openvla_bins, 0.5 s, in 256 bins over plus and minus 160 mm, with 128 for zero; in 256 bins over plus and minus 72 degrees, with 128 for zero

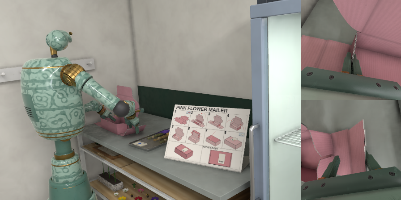R -113 200 2051, 12 76 64, 66 42 -62, 65. L -287 157 2362, 64 57 52, 57 10 -82, 3. Base. Camera 635, -9 -98 -20

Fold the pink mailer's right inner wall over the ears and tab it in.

117 121 144 129 128 128 144 128 128 127 130 128 129 0 128 128 128
